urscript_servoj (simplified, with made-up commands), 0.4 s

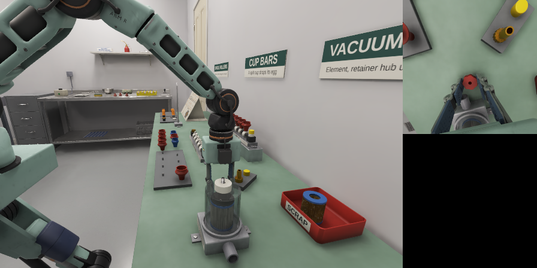R joints 8 50 16 84 -17 48 -79, 604 23 25, 1 0 -100, 100 4 1, 37. Torso joints 293. Camera 490 -461 366, 12 95 -29, 99 -12 0
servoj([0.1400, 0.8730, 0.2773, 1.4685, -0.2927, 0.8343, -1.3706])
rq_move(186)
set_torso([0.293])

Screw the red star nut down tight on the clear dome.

servoj([0.1748, 0.8175, 0.3235, 1.4693, -0.3053, 0.8968, -1.4887])
rq_move(209)
